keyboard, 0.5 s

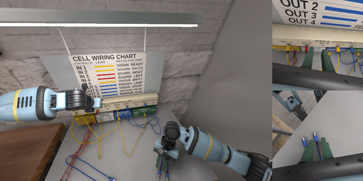R 126 592 168, -24 87 -43, -88 -1 48, 21. L -233 387 410, 0 75 67, 100 -1 1, 21. Base. Head 0 34. Camera 642, 0 56 83, 100 0 0

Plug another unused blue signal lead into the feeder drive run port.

R> f32 s17 q2
